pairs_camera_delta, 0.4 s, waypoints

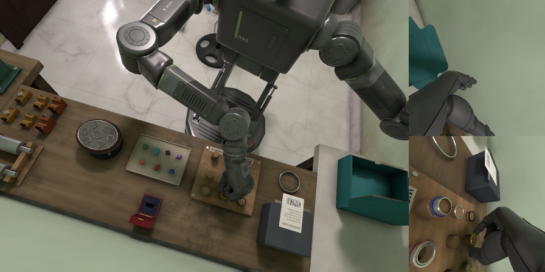R 64 165 640, -46 65 61, 67 70 -25, 12, tips 15 27 124, 15 65 126, 7 44 68, -10 41 61, -22 40 55. L 393 2 372, -85 39 -35, -39 -92 -7, 96, tips 15 12 123, 21 -106 124, 4 -106 125, -13 -107 122, -28 -104 102. Camera 685, 9 -38 -92

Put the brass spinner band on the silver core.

R: position x=+43 y=-57 z=-5 grip=-12 thumb thumb_x=+0 thumb_y=+5 thumb_z=-1 index index_x=+0 index_y=-4 index_z=-1 middle middle_x=+0 middle_y=+0 middle_z=+0 ring ring_x=+0 ring_y=+0 ring_z=+0 little little_x=+0 little_y=+0 little_z=+0 | L: position x=+0 y=-1 z=+0
